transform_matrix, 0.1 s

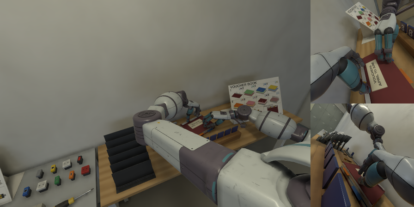R 734 -26 67, 25 53 -81, 34 74 58, 6, tips 22 45 153, 33 71 155, 9 72 154. L 832 41 89, 1 -3 -100, -42 91 -3, 71, tips 21 -4 154, 33 -95 154, 9 -95 154. Base. Camera 10 429 822, 83 -11 -55, -20 -97 -10
right matrix: -0.909 0.335 0.247 0.734 0.416 0.740 0.528 -0.026 -0.006 0.583 -0.812 0.067; gripper: 0.006; thumb: 0.022 0.045 0.153; index: 0.033 0.071 0.155; middle: 0.009 0.072 0.154
left matrix: -0.907 -0.422 0.013 0.832 -0.422 0.906 -0.026 0.041 -0.001 -0.029 -1.000 0.089; gripper: 0.071; thumb: 0.021 -0.004 0.154; index: 0.033 -0.095 0.154; middle: 0.009 -0.095 0.154
base: 0.000 0.000 0.000

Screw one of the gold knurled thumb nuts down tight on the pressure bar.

right matrix: -0.910 0.336 0.244 0.733 0.415 0.742 0.527 -0.025 -0.004 0.581 -0.814 0.059; gripper: 0.020; thumb: 0.022 0.031 0.156; index: 0.034 0.071 0.155; middle: 0.009 0.071 0.154
left matrix: -0.907 -0.422 0.005 0.831 -0.422 0.907 -0.017 0.049 0.003 -0.017 -1.000 0.086; gripper: 0.068; thumb: 0.021 -0.004 0.153; index: 0.034 -0.091 0.155; middle: 0.009 -0.091 0.154
